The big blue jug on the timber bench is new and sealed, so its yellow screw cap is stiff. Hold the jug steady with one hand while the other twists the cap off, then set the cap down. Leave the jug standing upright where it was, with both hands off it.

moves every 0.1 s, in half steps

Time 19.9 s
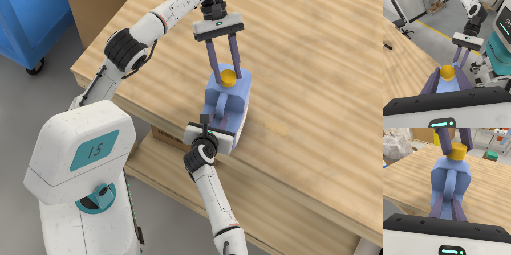C563 R518843440523557579596500472024e522802314 L523813450525571434406500465046e458760438

L510500502500434500500
L508498504500430500500
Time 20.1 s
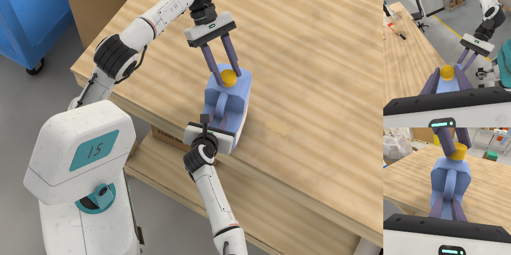C563 R518843440523557579596500472024e522802314 L524813451541571442418500442046e453756429

L509496505500430500500
L508492506500430500500e467492397
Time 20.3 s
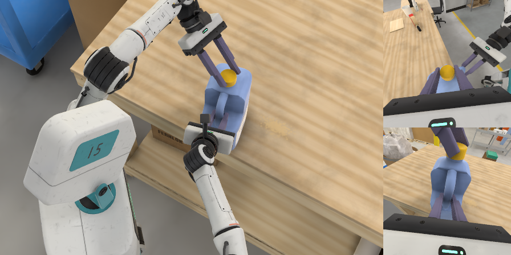C563 R518843440523557579596500472024e522802314 L524813451555571456437500423046e449754418

L505490506500440500500e461494418
L502494506500462500500e468496451
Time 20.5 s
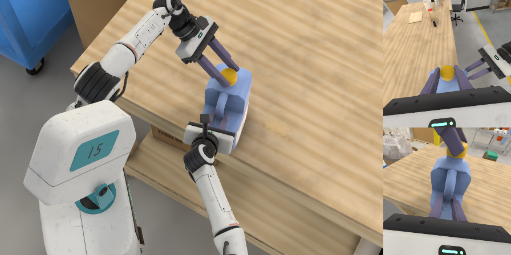C563 R518843440523557579596500472024e522802315 L525812452564571470457500410046e444753408

L503500503500482500500
hold
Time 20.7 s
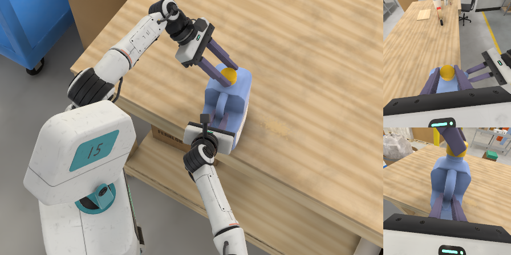C563 R518843440523557579596500472024e522802315 L525812452566571475464500407046e442753405

L503500503500498500500
hold
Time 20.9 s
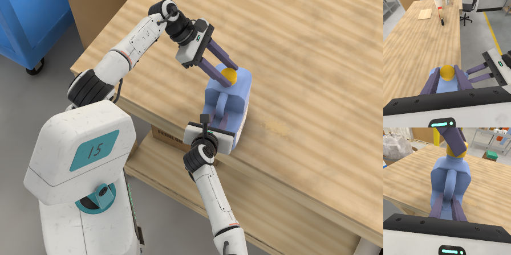C563 R518843440523557579596500472024e522801315 L525812452566571475465500406046e442754405

L501500502
L503490500
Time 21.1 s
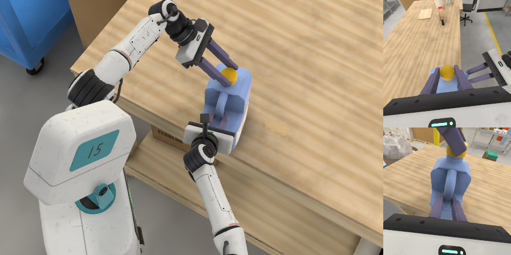C563 R518843440523557579596500472024e522801315 L525812452566571475465500406046e442754405

L503472500
R500502500500500500524 L493462511
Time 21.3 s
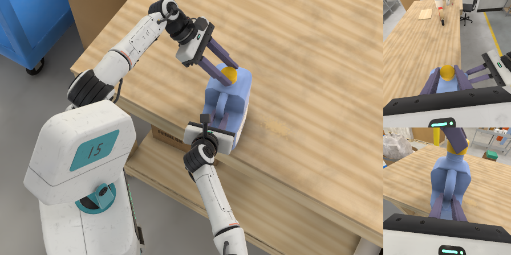C563 R518843440523557579596500472024e522801315 L525809452566571475465500406046e442754405

L477468529502498499500e498498510
L458484550500496500500e509500514
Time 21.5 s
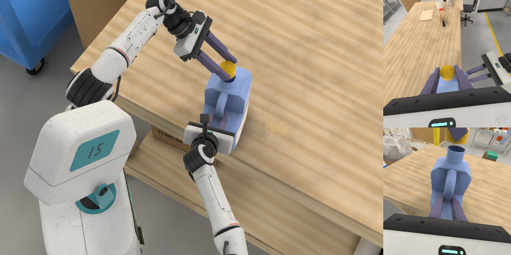C563 R518843440523557579596500472024e522801315 L523805455567571476466500406046e442753405

L441500567498496501500e516500526
R499498496 L434518575500496500500e528504534
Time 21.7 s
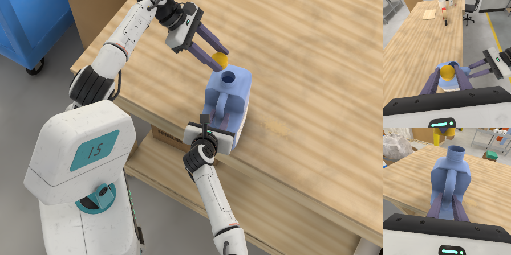C563 R517843440523557579596500472041e522802315 L516805462567570477468500405046e443753408

R497490487 L436540573500496500500e539510535
R494480474 L443560563501496502500e534508542
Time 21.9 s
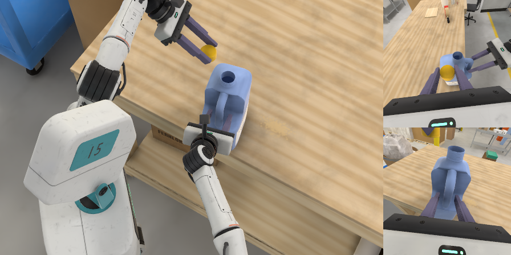C563 R517842439523557579596500472048e522801313 L509809471568570478469500405046e447754412

R490472462 L452578552501496502500e536512543
R487468456500500500507 L462590542501496502500e534514545
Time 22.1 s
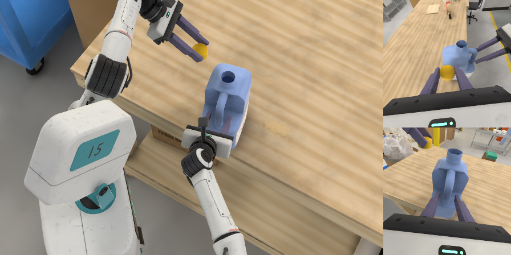C563 R516839435523557579596500472048e522799309 L504817477568570479471500404046e451755417

R486468455 L473598533
R487466456498500501516 L481602524501498502500
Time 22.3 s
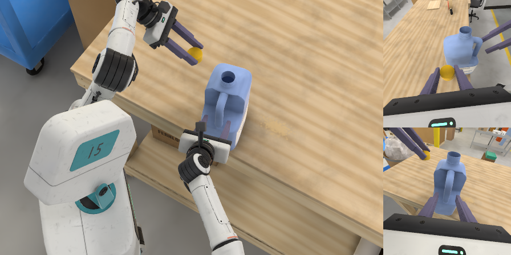C563 R514835430523557579596500472055e521797305 L501828480568570480471500404046e454756423

R486468455 L484606516
R488472460 L489608509498498501500
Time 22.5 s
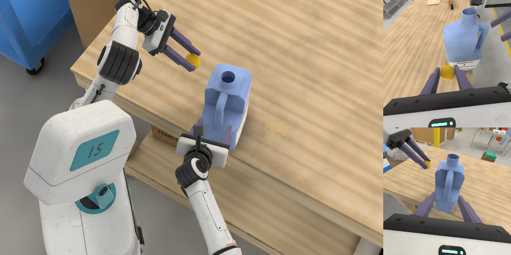C563 R513831425523557579596500472071e520795300 L499840482568570480472500404046e456758429

R493482472 L494606508
R496488485 L495608507501498502500
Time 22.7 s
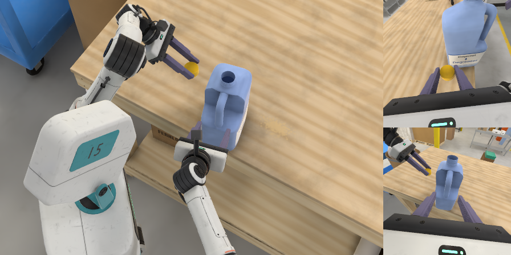C563 R512829421523557579596500472071e520795297 L498852483568570480472499404046e459761436

L497608503
R502500499500500500503 L498602501
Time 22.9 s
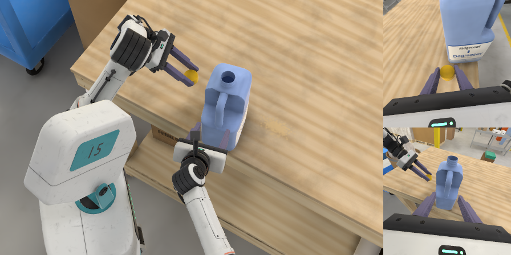C563 R512828420523557579596500472071e520794296 L498864484568571481473500404046e462765443

L498592501
L498576501e510534554
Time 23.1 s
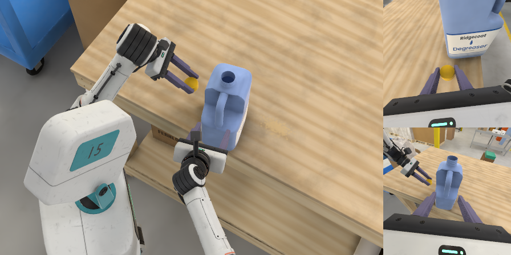C563 R512828420523557579596500472071e520794296 L498874484568571481473500404046e464769450

L500554500
L500536500
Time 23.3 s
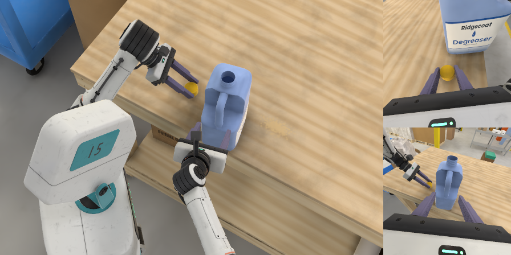C563 R512828421523557579596500472074e520794296 L498881484568571481473500404046e465772454

L500520500
L500510500
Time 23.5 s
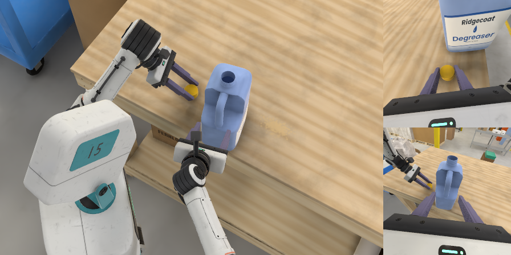C563 R512829420523557579596500472074e520794296 L498883484568571481473500404046e466774456

hold
hold
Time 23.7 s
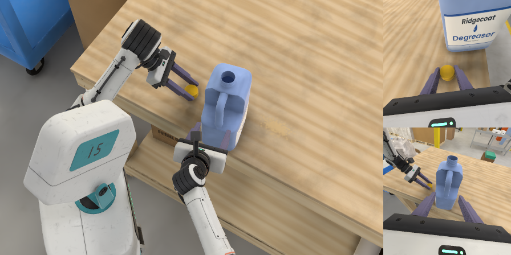C563 R512829420523557579596500472074e520794296 L498884484568571481473500404046e466774456

hold
L500502500500500500526
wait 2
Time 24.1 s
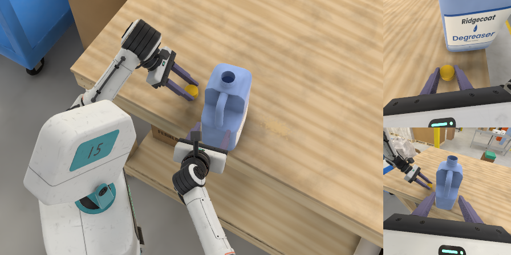C563 R512828420523557579596500472074e520794296 L498884484568571481473500404046e466774456

hold
hold
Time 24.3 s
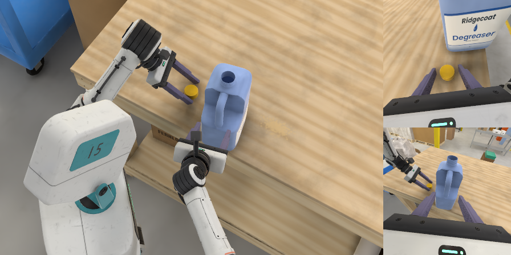C563 R512829421523557579596500472074e520794296 L498884484568571481473500404072e466774456

hold
L494492502
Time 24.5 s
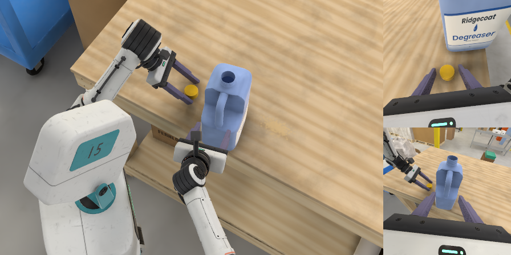C563 R512829420523557579596500472074e520794296 L498884484568571481473500404072e466774456

L481478505
L472460507
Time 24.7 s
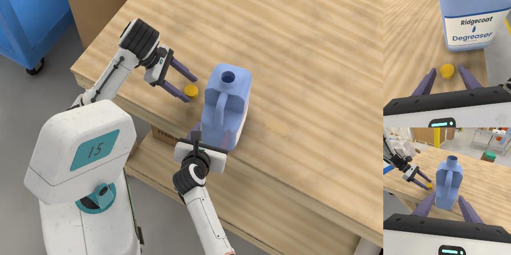C563 R512829421523557579596500472074e520794296 L495881485568571481473500404072e465773456

L465444508
L464434509
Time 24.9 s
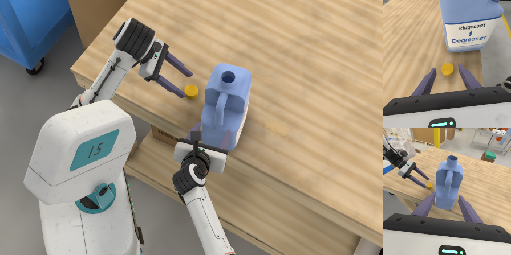C563 R512829420523557579596500472074e520794296 L491874486568571481473500404072e462770453

L468430508
L475436508
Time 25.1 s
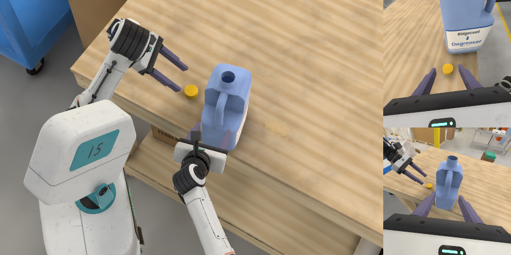C563 R512829420523557579596500472074e520794296 L488866487568571481473500404072e460766450

L484450506
L491468502
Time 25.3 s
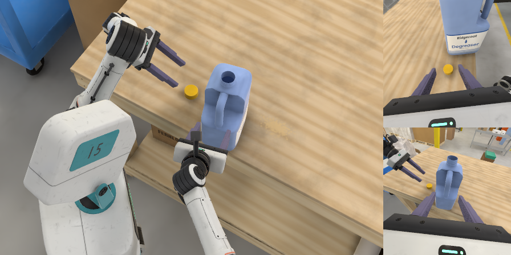C563 R512828420523557579596500472074e520794296 L486862487568571481473500404072e458764447

L496486501
hold
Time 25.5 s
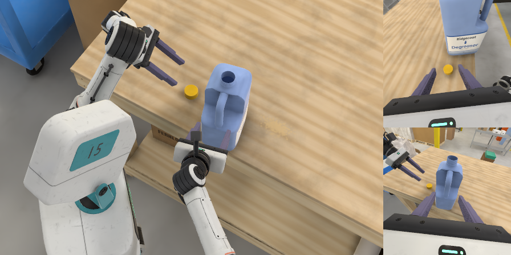C563 R512829420523557579596500472074e520794296 L486860487568571481473500404072e458763446

hold
hold
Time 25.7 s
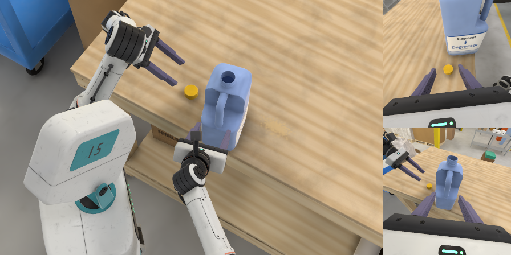C563 R512829420523557579596500472074e520794296 L486860487568571481473500404072e457763446

hold
hold
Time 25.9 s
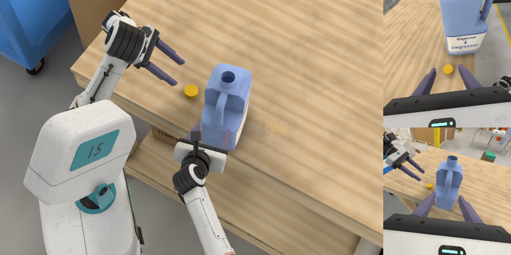C563 R512829420523557579596500472074e520794296 L486860487568571481473500404072e457763446

hold
hold
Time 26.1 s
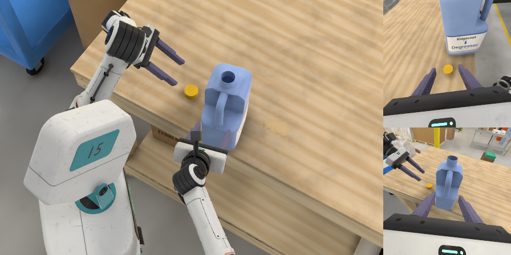C563 R512829420523557579596500472074e520794296 L486860487568571481473500404072e457763446

done
